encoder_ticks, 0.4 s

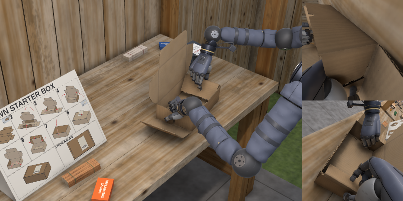R joints 57 13 -56 66 77 -77 -55, 570 -7 64, 1 -7 -100, -7 99 -7, 15, tips 16 25 124, 16 67 124, 6 44 70, -10 41 62, -22 40 57. L joints 14 35 -23 100 44 -47 -80, 588 231 24, 73 23 -64, -15 97 18, 0, tips 18 -35 107, 20 -49 107, 6 -46 63, -10 -43 56, -22 -42 51. Torso joints 732. Base. Camera -266 1485 1180, 49 -65 -58, -80 -60 1
2692,2200,1410,2801,2923,1172,1419,15,16,25,124,16,67,124,6,44,70,-10,41,62,-22,40,57,2211,2443,1783,3181,2551,1515,1133,0,18,-35,107,20,-49,107,6,-46,63,-10,-43,56,-22,-42,51,732,0,0,2048

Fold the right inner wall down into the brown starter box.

2621,2228,1509,2777,3043,1215,1287,0,16,38,121,17,58,123,6,44,70,-10,41,61,-21,39,56,2205,2441,1782,3171,2550,1531,1124,0,23,-57,90,23,-36,100,6,-45,63,-10,-43,56,-21,-42,50,732,0,0,2048
